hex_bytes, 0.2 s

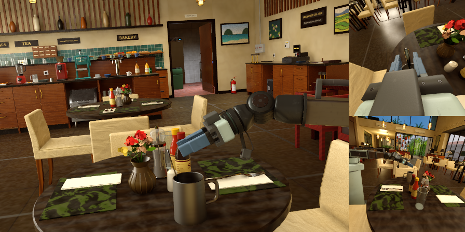R 8 225 778, -92 39 -8, -8 0 100, 34. Camera 415, -1 18 98, 100 7 0

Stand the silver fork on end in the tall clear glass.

83E91768F8156957F1A3A
